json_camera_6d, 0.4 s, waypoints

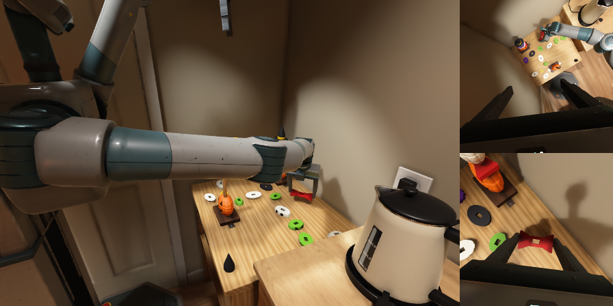R 323 174 924, 21 75 62, 87 15 -47, 91. L -7 -471 794, 10 92 37, -9 38 -92, 128. Base. Camera 577, -3 -92 -38
{"right": {"position": [0.323, 0.174, 0.924], "rotation": [0.452, -0.639, 0.623, 0.868, 0.153, -0.472], "gripper": 0.091}, "left": {"position": [-0.007, -0.471, 0.794], "rotation": [0.991, -0.060, -0.123, -0.091, 0.379, -0.921], "gripper": 0.128}, "base": [0.000, 0.000, 0.000]}

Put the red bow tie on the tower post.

{"right": {"position": [0.194, 0.075, 0.847], "rotation": [0.728, -0.549, 0.411, 0.622, 0.278, -0.732], "gripper": 0.085}, "left": {"position": [-0.008, -0.471, 0.793], "rotation": [0.991, -0.059, -0.122, -0.091, 0.380, -0.921], "gripper": 0.128}, "base": [0.000, 0.000, 0.000]}
